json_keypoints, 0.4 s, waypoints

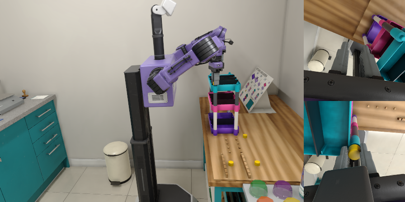R 368 -15 1176, 0 0 -100, 26 -97 0, 24. L 440 360 1218, 0 -1 -100, 24 -97 1, 25. Base. Camera 232 -1342 1550, -17 93 -33, 98 15 -9
{"right": {"points": [368.3, -15.1, 1295.5, 362.5, 6.0, 1175.5, 373.9, -36.4, 1175.5]}, "left": {"points": [439.6, 361.1, 1337.7, 444.8, 338.7, 1217.8, 434.2, 382.1, 1217.6]}, "base": [0.0, 0.0, 0.000]}

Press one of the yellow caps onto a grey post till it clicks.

{"right": {"points": [368.4, -15.2, 1274.8, 365.6, -4.9, 1154.8, 371.1, -25.2, 1154.8]}, "left": {"points": [440.0, 361.4, 1337.4, 445.2, 338.9, 1217.5, 434.6, 382.4, 1217.3]}}
